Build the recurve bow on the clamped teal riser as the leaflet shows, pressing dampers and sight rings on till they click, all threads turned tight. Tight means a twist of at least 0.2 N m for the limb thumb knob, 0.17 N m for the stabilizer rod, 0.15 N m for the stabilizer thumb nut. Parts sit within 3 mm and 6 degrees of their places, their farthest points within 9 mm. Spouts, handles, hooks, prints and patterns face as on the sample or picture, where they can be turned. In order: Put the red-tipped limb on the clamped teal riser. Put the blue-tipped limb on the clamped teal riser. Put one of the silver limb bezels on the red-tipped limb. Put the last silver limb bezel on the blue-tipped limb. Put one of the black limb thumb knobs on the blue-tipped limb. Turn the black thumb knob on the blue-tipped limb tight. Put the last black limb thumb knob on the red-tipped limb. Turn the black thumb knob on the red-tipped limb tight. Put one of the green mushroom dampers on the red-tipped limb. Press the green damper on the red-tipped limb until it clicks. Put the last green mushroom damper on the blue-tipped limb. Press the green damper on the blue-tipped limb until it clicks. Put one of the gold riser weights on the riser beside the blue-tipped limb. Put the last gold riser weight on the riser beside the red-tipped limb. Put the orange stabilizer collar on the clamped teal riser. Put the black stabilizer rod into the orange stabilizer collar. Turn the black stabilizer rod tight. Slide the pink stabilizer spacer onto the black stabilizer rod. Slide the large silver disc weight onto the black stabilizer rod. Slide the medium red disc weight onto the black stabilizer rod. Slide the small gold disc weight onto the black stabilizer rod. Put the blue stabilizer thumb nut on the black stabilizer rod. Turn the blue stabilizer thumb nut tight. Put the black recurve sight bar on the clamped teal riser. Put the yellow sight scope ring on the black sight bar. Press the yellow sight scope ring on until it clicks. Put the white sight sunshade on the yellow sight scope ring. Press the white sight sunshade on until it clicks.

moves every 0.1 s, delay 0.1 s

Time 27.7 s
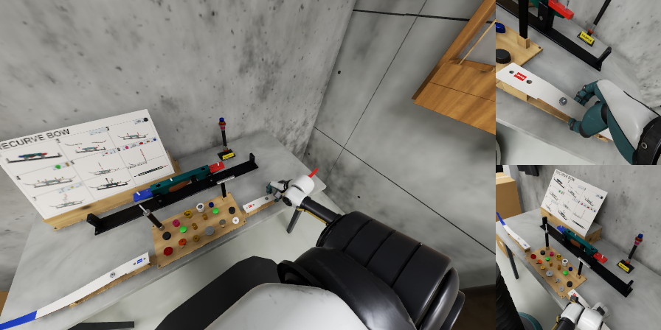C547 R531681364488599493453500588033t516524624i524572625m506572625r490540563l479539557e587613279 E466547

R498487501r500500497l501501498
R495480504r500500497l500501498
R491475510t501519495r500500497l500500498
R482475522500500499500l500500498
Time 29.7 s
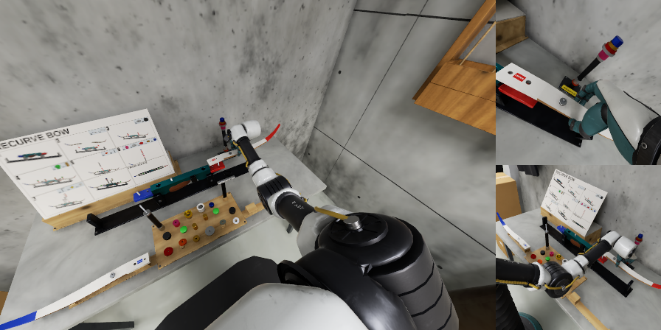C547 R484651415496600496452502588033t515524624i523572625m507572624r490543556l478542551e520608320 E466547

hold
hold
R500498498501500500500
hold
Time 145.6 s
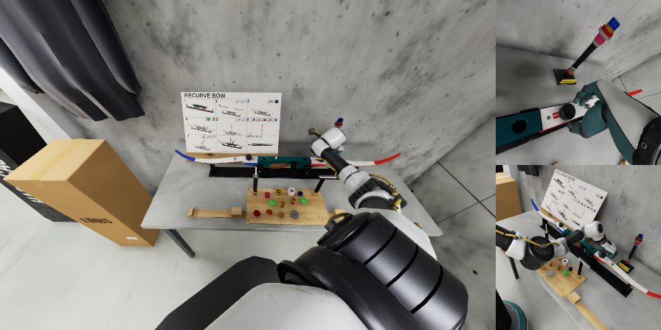C547 R601655410500600499568501574042t512517625i524572625m506574625r490540566l479539560e577599312 E466547

R470498504i500502500
R482499487500498500500t503504500
R499498474500497500500t501501500
R517497472500497500500
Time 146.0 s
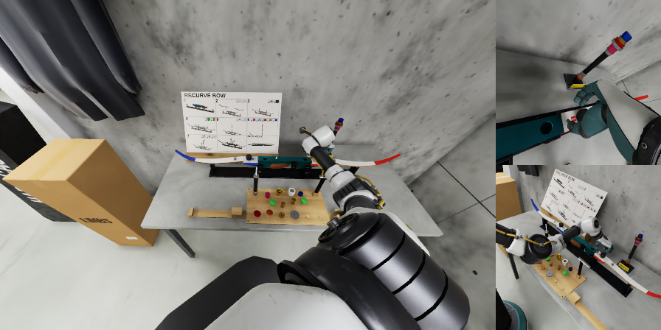C547 R593655410500600500565500576040t515519625i524574626m507575626r490540566l479539560e582600307 E466547

R528498478500498500500
R527499494499498500500m498491498
R517498510500498500500i499494499
R498498523500498500500i500498500m500499500
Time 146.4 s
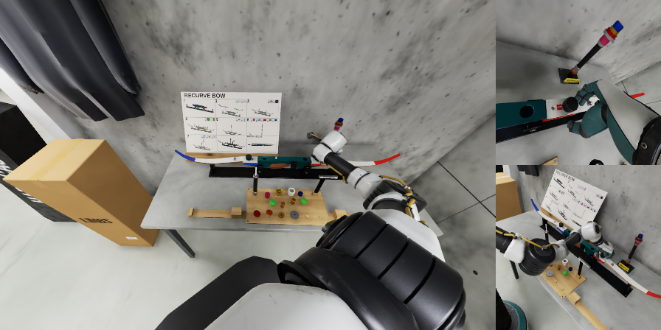C547 R600655405501600500562500578041t515519625i524576626m506574625r490540566l479539560e589594304 E466547

R481499525500497500500m500501501
R470499514500497500500m500501500
R470498501501497500500
R485499484500498499500t502504500
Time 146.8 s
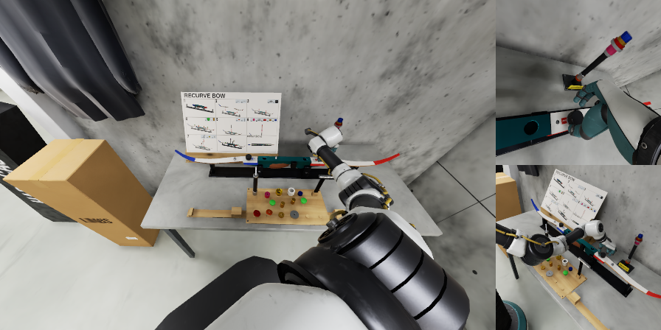C547 R595655413500600500559500581042t514518625i524574626m506574625r490540566l479539560e578600311 E466547

R502498474500498499500t500501500
R518498474500497500500
R528498482
R527498497499498501500m499491499
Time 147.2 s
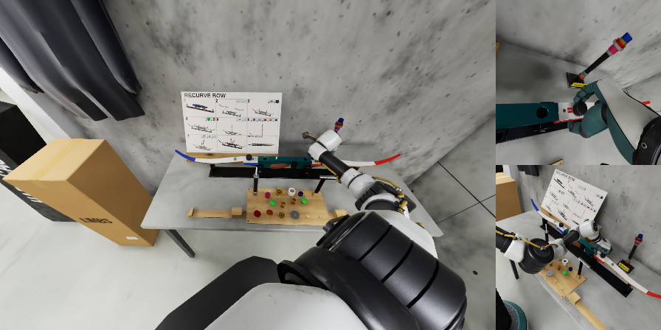C547 R595655406501600501556499583044t515519625i524576626m507581626r490540566l479539560e588595304 E466547

R517498512500498500500m500497500
R496498522500497500500m501500500
R479499522m500501500
R469499512500497500500m500501500
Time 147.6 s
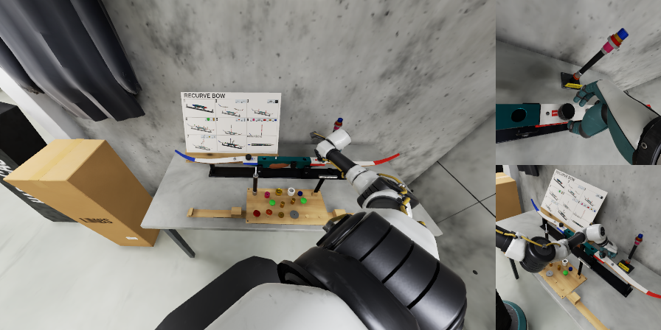C547 R601655410500600500553500585040t515519625i524574626m506573625r490540566l479539560e585595308 E466547

R470498499501497500500t506505500
R486498483500498499500
R503498474500498500500t501501500
R520498476500497500500
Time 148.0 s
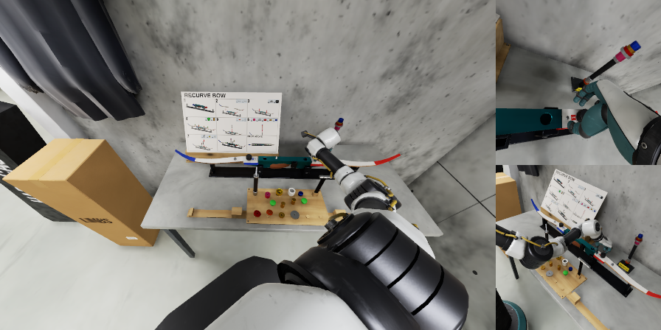C547 R593656409501600500549500587041t516519625i524574626m506575625r490540566l479539560e588596305 E466547

R530499484500498500500t499500500
R527499500499498500500m499491499
R516498513499498500500m500497500
R494498522500498500500
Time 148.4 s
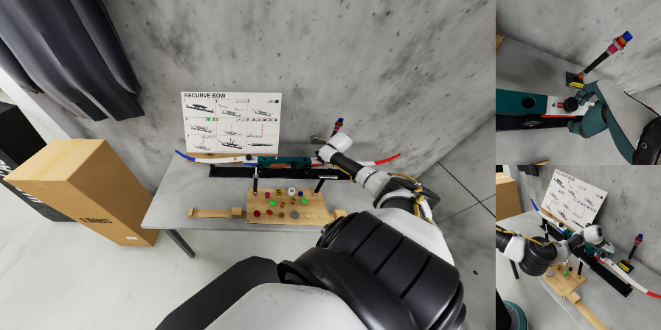C547 R602656407500600500546500589040t515519625i524575626m506574625r490540566l479539560e589592306 E466547

R477499520500498500500m500501500
R468499508500497500500
R470498496501497500500t506505500
R487498482501498499500
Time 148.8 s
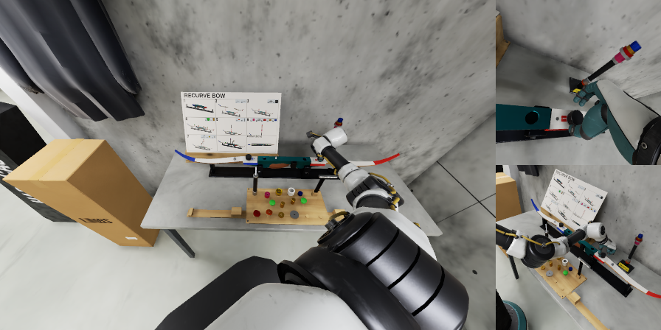C547 R595656413500600499543501590044t512516625i524574626m506574625r490540566l479539560e582597309 E466547

R506497475500498500500
R522497478500497500500
R531498487500497500500
R527499502499498500500m499492498
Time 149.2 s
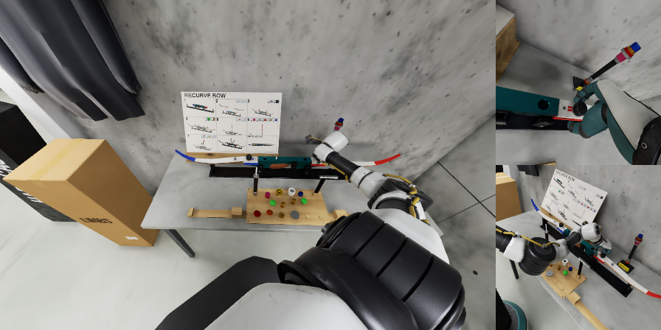C547 R597655406501600501538499592045t515519624i525578626m507579626r490540566l479539560e595587302 E466547

R514499514499498500500i498495499
R491499521500498500500m500499500
R475499518500498500500m500501501
R467498506500497500500i500501500
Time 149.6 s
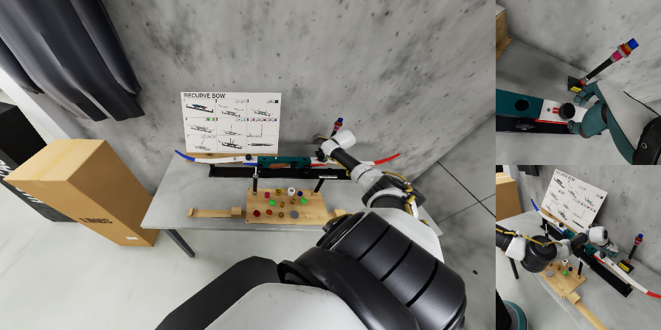C547 R600656411500600499536500593042t512517624i523574625m506574625r490540566l479539560e584595309 E466547

R470497493501497500500
R489498481501498499500t503504500
R508498475500498500500t500501500
R524498481500497501500
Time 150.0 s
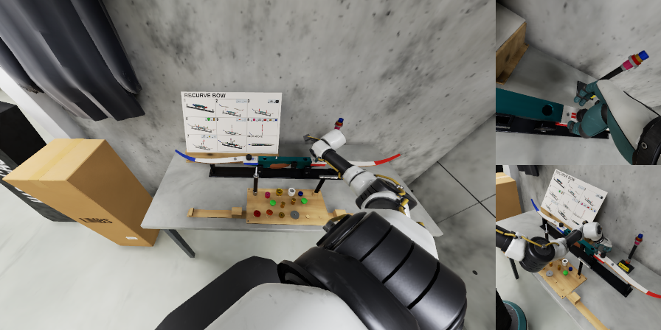C547 R592656409501600500532500595040t515519624i523574625m506575626r490540566l479539560e589594305 E466547

R532498491499498500500m499496499
R527499505499498500500i500498500m499491498
R512499516500498500500i499495500m500497499
R488499520500497500500
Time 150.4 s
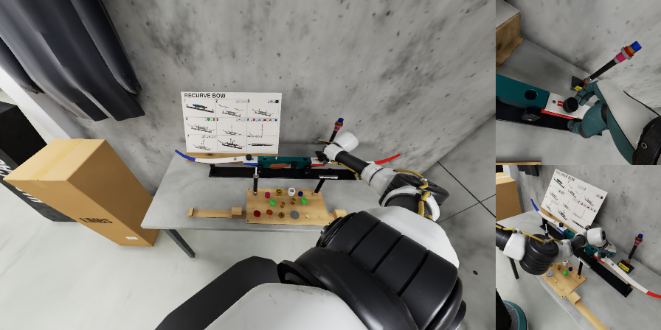C547 R602656407501600500529500596041t515520624i524576625m506575625r490540566l479539560e594587304 E466547

R472498516m500501500
R467498503500498499500
R472497491501497500500t507505500
R491498479t505505500
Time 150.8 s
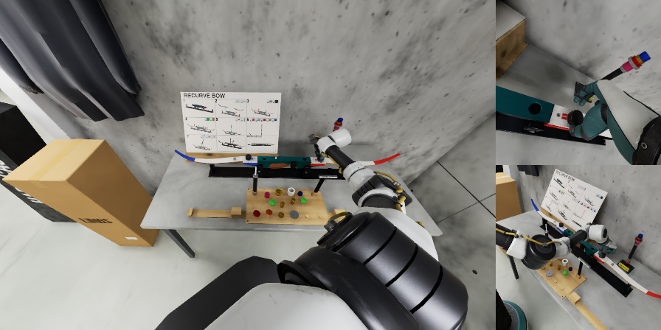C547 R594656413500600500525500597044t511515625i523574626m507574625r490540566l479539560e585595308 E466547

R510498476500498500500t501501500
R525498483500497501500
R532498491500498500500
R524499495m498492499
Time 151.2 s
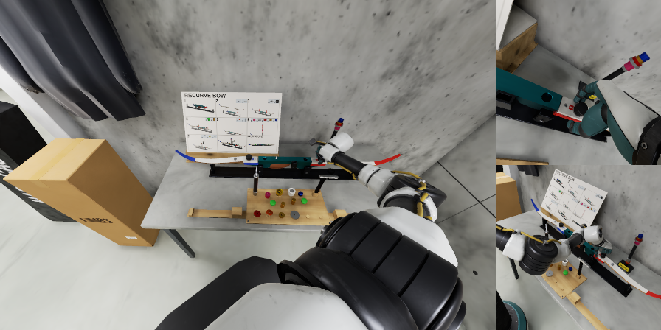C547 R596656406500600500521500598043t515520624i524574626m508581626r490540566l479539560e596586303 E466547

R511499496
R502497497500500500500i499495499m500499500
hold
Rm500501500
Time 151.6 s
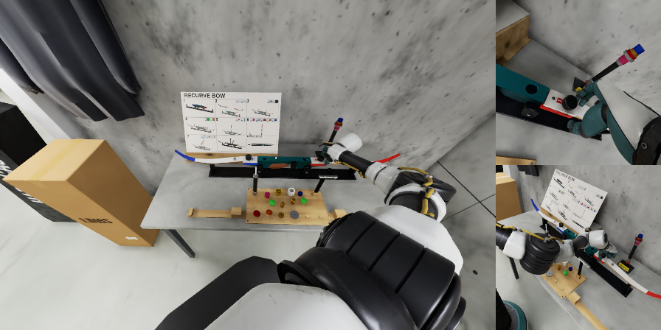C547 R602656405500600500520500598040t515520624i523575625m506574625r490540566l479539560e596583303 E466547

hold
R500497505500499500500i500497499
R503497515
R494498519500498500500i500499500
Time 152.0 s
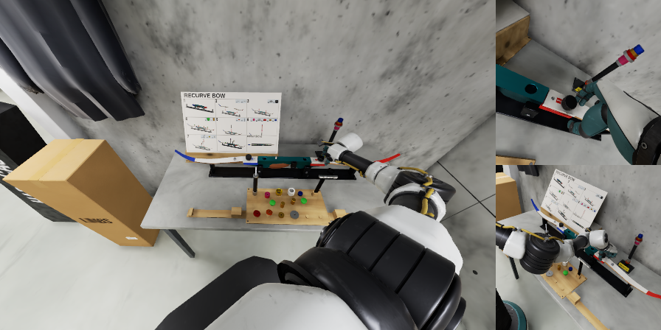C547 R602656406500600500520500598040t515520625i523573625m506574625r490540566l479539560e595584303 E466547

R477499517500497500500i500501501
R469499508500497499500i500502501
R468498495500497500500
R479497484501497500500t509506500
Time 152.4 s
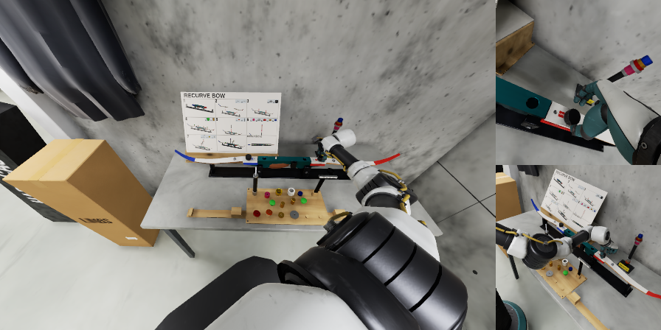C547 R597656412501600499516501599045t507514624i523574625m506575625r490540566l479539560e586593308 E466547

R501497476
R518498479500498500500t501501500
R529498489t499500500
R524499500m499494499
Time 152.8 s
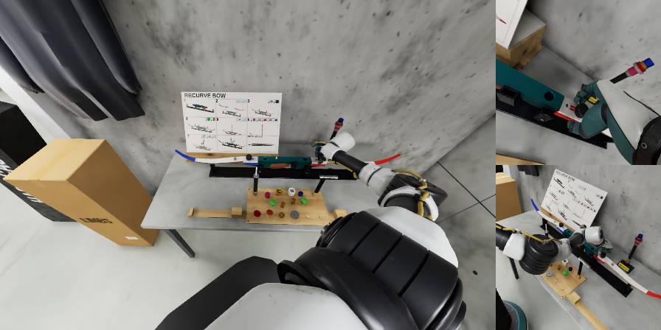C547 R594656406501600501512499599042t516520624i523574626m507580626r490540566l479539560e596585303 E466547

R504499507m499493499
R488499508i499495499m500498500
R489497504i500498500
Rm500501500
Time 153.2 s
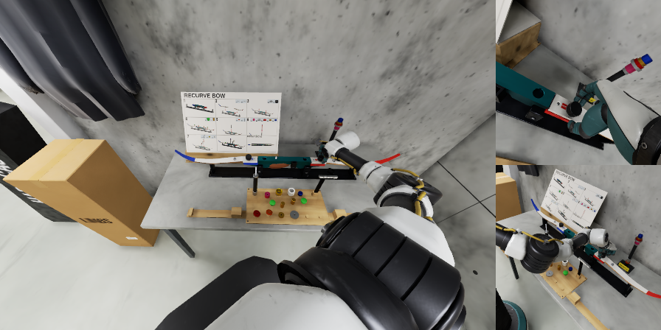C547 R597656408500600500512500599039t515520624i523574625m506574625r490540566l479539560e592588305 E466547

R499498499i500501500
hold
hold
Rt500505500i500494500m500494500
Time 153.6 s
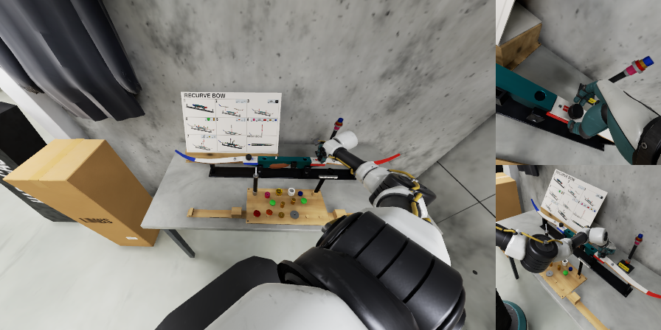C547 R597656409501600500512500599040t515520624i523574625m506574625r490540566l479539560e592589305 E466547

Ri500490500m500490500
Ri500495500m500495500
Rt500504500i500495500m500495500
Rt500504500i501500500m500500499
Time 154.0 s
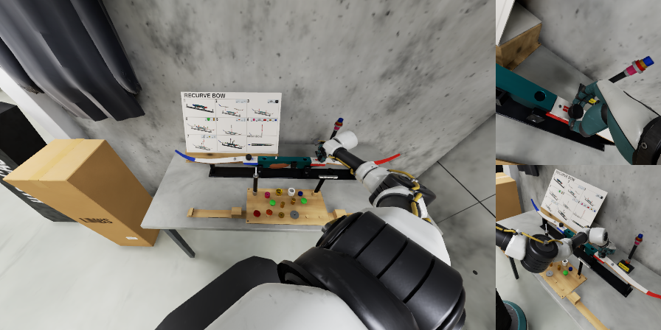C547 R597656409501600500512500599029t515524624i524567626m506568626r490540566l479539560e592589305 E466547

Rt500504500
Rt501507498i499495498m500495498r500500499l500500499
Rt501515495i498490497m500490497r500500497l500500497
R499497499500501500500t502522492i498487496m500486495
R498497498500506500500t502522493r500500497l501500497
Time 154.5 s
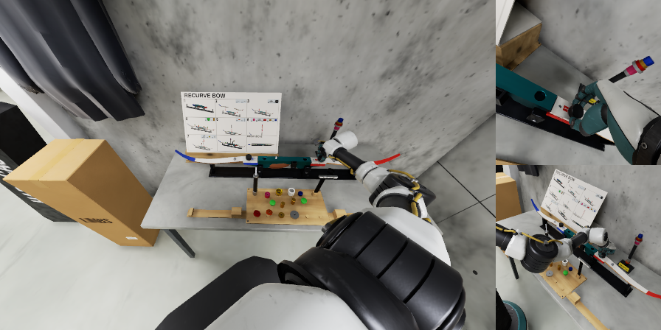C547 R597656409500600500513500599024t515527624i524565625m506566625r490540564l479539557e592589305 E466547

R498497498500513500500i498489497m499488496r500500497
R498497498500519500500r500500497l501501498
R499497498500523500500t504522493r500500497l500500498
R499497498500526500500
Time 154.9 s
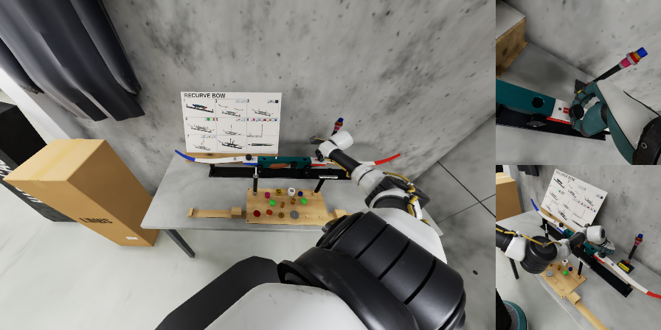C547 R597656409500600500532500595023t512528624i524565625m506567625r490540561l479540555e590591305 E466547

R500497498500526500500t506522493m500487495r500501497l500500498
R500497498500526499500
R500497497500526499500
R499497497500526500500t508522493r499501498l500501499
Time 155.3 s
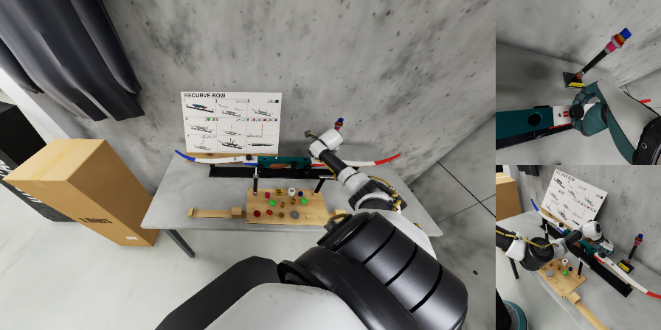C547 R597656409500600500567500575023t511528624i524564625m507567625r490541558l479540553e581599308 E466547

R500497497500526500500
R499497497499523500500t511521493m499486494r500501499l500501499
R499497496499518499500t509516496i499493498m499489496
R499497496499510500500t503505499i499498499m499496499
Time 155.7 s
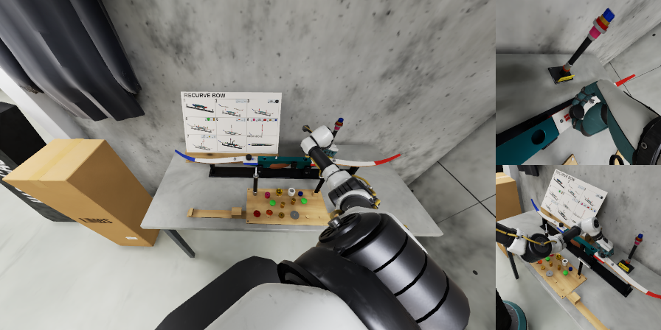C547 R597656409500600500586500551023t510528623i524564625m507569626r490542556l478541551e570602313 E466547

Rt500498500i500501500m499500500r500499500l500499501
Rt500496500i499503500m500502500
R500498496500501500500t500494500i500505500m500503499
Rt503494501i499506500m500504499r500498502l501499502
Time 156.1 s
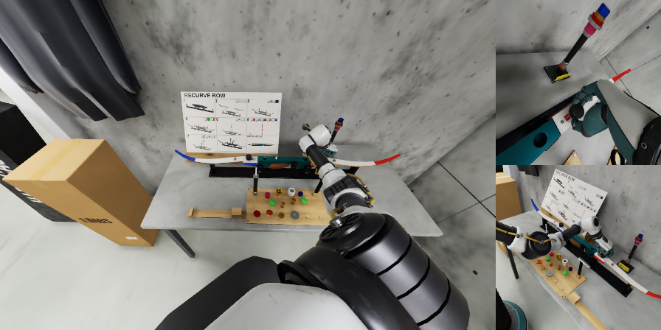C547 R597656409500600500588500548031t510525623i524569625m507572626r490541557l478540552e569603315 E466547

Rt504496501i499505500r500499506l501499505
Rt504498501m499500500
R500498499500498500500i500501500r500500503
R500498498500491500500i500499500r500500502l500500502
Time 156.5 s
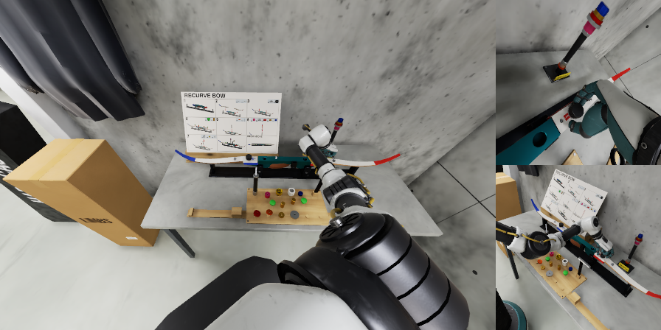C547 R597656409500600500588500547038t514521624i523574625m506574625r490540562l479539557e569603315 E466547

R500498498500481500500t501500500m500499500r500500502
R500498498500472500500r500500502l500500502
R500497498500467500500r500500502
R500497498501469500500
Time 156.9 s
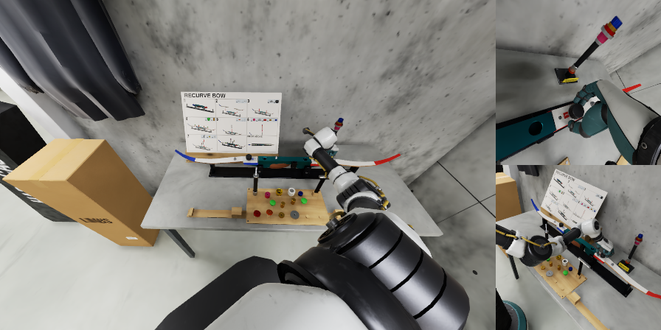C547 R597656409500600499570500571037t515521624i523572625m506573625r490540564l478539559e577601310 E466547

R499497498501474500500t500505500i500496500m500495500r500500501
R499498499500485500500
Rt500505500i500496500m500495500
Rt500505500i500496500m500501500
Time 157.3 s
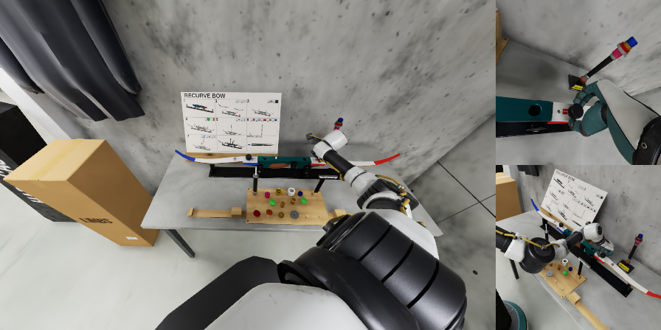C547 R597656409501600500546500589030t515525624i523569625m506569625r490540565l478539559e587595306 E466547

Ri500496500m500501500
Rt501506499i500498500m500496499
Rt501512497i499495499m500492498r500500498l501500497
Rt502514496i499494498r500500497
R499498498500501500500t502515495i499492497m500492497r500500497
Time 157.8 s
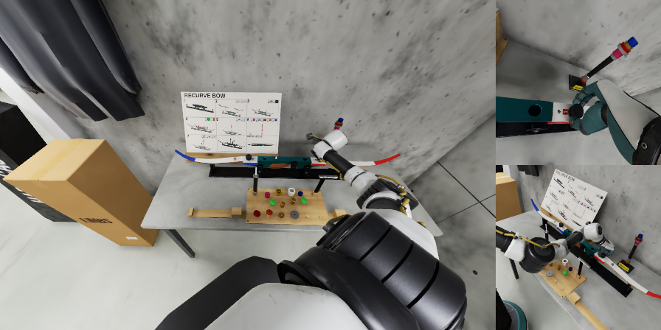C547 R597656409501600500546500589025t515528624i523567626m506568625r490540564l479539558e587595306 E466547

R499498499500506500500r500500497l501501497
R499498499500513500500t501517495i499491498m500490497r500500497
R499497499500519500500t502518495i499490498m500489497r500500497l500500498
R499497498500524500500t504521493m499488496r500500497l500500498
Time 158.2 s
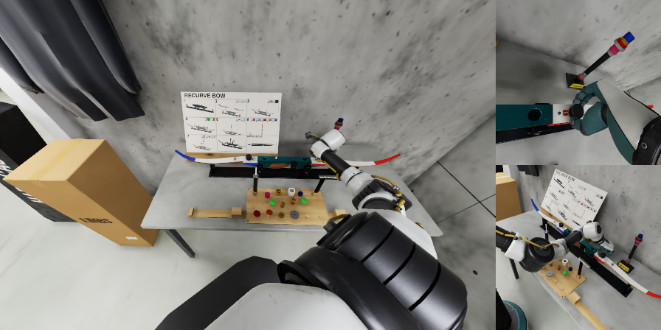C547 R597656409500600500556500583024t513528624i524566625m507568625r491540560l479540554e585597306 E466547

R499498498500526500500t506523492i498489497m499486495l500500498
R500498498500526500500r500501498l500501498
R500497497500523499500t510523493i498491497
R500497496499518499500t513523493r499501499l500501499
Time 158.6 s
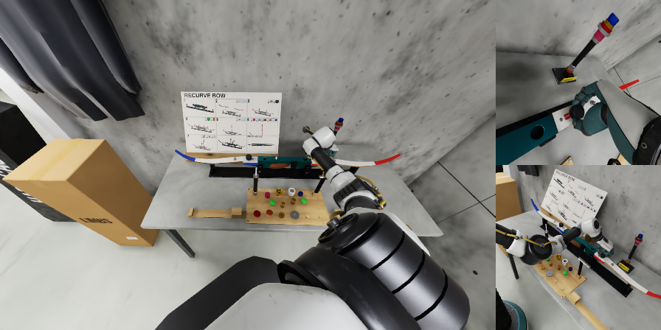C547 R597656409500600500583500556022t507529623i524564625m507569626r491540557l479540552e573602312 E466547

R500498496499511500500t515522494r499501499l500501499
Rt516520494i497493498m498486495
Rt515518494i497494498m498487495r500502499
Rt514517495m498487496
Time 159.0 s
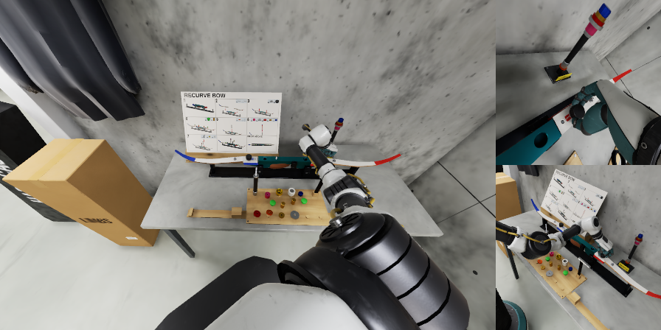C547 R596656409500600500587500549023t512530624i524564625m507570626r490541556l478541551e569602314 E466547

Ri498494498m499486495
Rt500507498i499497499m500493498
Rt492497500i501500500m501500500r500499500
Rt491494501i501503500m500502500
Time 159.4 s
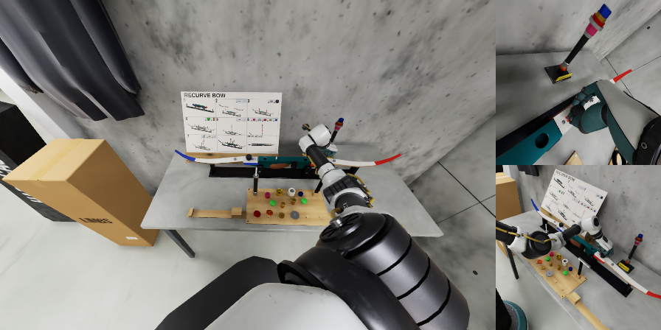C547 R596656409500600500588500548021t520532623i524564625m507571626r490542556l478541551e569602314 E466547

Rt493493500i500505500m500504500
Rt497491500i499507500m499505499r500499502l500499501
Rt500493500i499506500m500503499r500499504l500498505
Rt501496501m500499500l500499504
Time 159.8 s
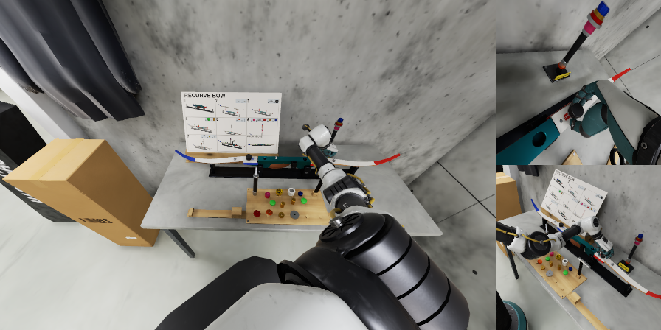C547 R597656409500600499588500548037t513522624i524572625m506576625r490541558l478540553e569603315 E466547

Ri500501500m500497500r500500506
R499498499500495500500l500500502
R499497499501485500500t501500500i500499500r500500504
R500497498501474500500
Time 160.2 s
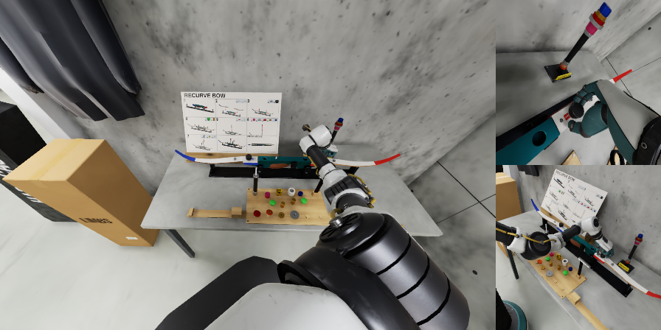C547 R597656409500600499585501552038t514521625i524574625m507573625r490540564l478540556e570602314 E466547

R501497498500466500500r500500502l501500502
R501498498500461500500
R500497498500458500500
R499497498501461500500l500500501
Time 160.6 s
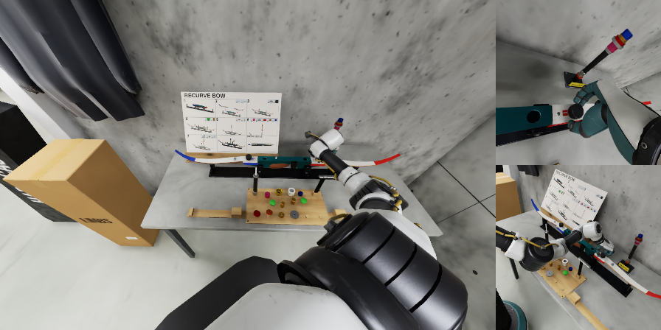C547 R597656409501600499544501590038t515521624i524573625m507573625r490540566l479540558e587595306 E466547

R499497499501468501500
R499497500501478501500t500505500i500496500m500495500l500499501
R499497500500490500500
Rt500505500i500496500m500495500
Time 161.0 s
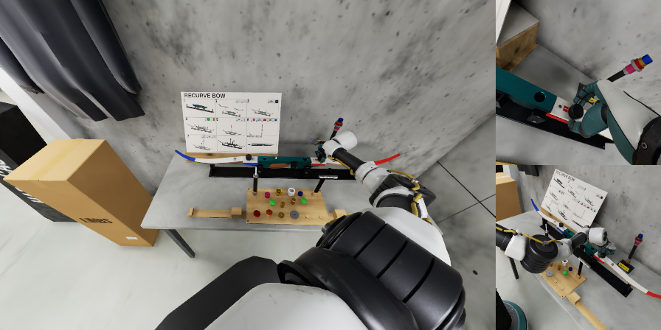C547 R597656409500600500513500599033t515523624i524571625m507570625r490540566l479539559e592589305 E466547

R498498498500500500500t500505500i500496500m500495500
Rt500499500i500496500
Rt500501499i500501500m500499499
Rt501510497i499498499m500495497r500500499l500500499
Rt502520495i499493498m499491496r500500497l501500498
